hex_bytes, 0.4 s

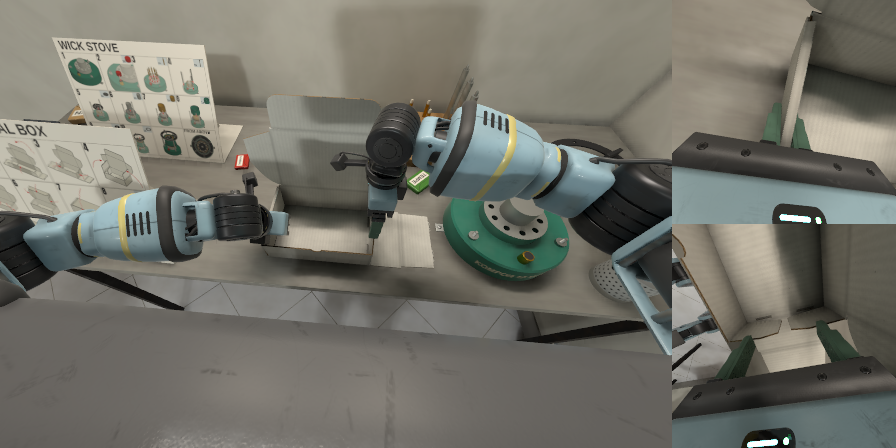R 85 438 299, 0 100 -1, 9 1 100, 86. L -154 508 317, 4 88 48, 100 1 -9, 9. Base. Head 5 58. Camera 533, 0 85 53, 100 0 0

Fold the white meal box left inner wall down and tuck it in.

7FF80687C800800800379800800800800800800EB7800800800800800
